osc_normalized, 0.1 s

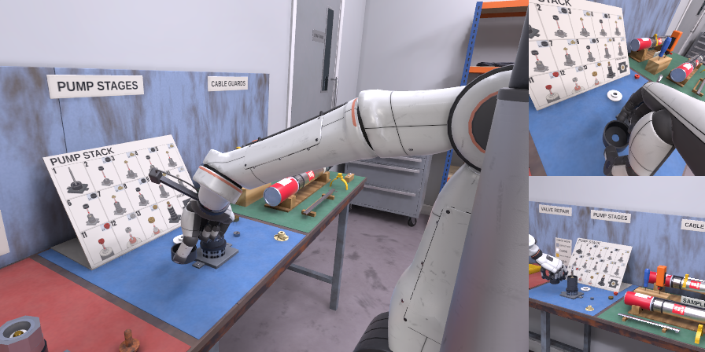R 556 95 875, 24 29 -93, 77 -64 0, 33, tips 22 29 164, 22 104 165, 9 62 95, -14 58 84, -30 58 76. Camera -103 382 1281, 75 -60 -30, -62 -79 3

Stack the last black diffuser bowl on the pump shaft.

[0.019, -0.013, 0.140, 0.000, -0.003, 0.029, 0.74, 0.000, -0.008, 0.001, 0.000, 0.000, 0.000, 0.000, 0.000, -0.008, 0.000, 0.000, 0.000, -0.002, 0.003, -0.006]
